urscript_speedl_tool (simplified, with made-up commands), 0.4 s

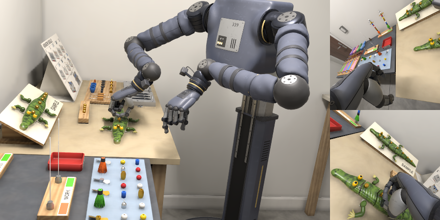R -138 483 1421, -4 100 0, -100 -4 -3, 0, tips 17 40 107, 19 52 109, 7 43 74, -10 41 67, -21 39 60. L 70 424 1189, 0 100 0, 81 0 59, 34, tips 15 -13 124, 15 -80 125, 6 -43 74, -10 -41 66, -21 -39 60. Base. Camera 527, 3 29 96, 100 -9 0

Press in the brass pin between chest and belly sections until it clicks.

right: speedl(in_tool([0.001, -0.003, 0.019, 0.01, 0.00, 0.00]), a=5)
right: rq_move(255)
right: set_thumb([0.009, 0.042, -0.033])
right: set_index([0.010, -0.044, -0.036])
right: set_middle([0.000, -0.001, -0.007])
right: set_ring([0.000, 0.000, -0.008])
right: set_little([0.000, 0.000, -0.007])
left: speedl(in_tool([0.000, 0.000, 0.000, 0.00, 0.00, 0.00]), a=5)
left: rq_move(165)
left: set_thumb([0.000, 0.000, 0.000])
left: set_index([0.000, 0.000, 0.000])
left: set_middle([0.000, 0.000, 0.000])
left: set_ring([0.000, 0.000, 0.000])
left: set_little([0.000, 0.000, 0.000])
set_base([0.000, 0.000, 0.000])
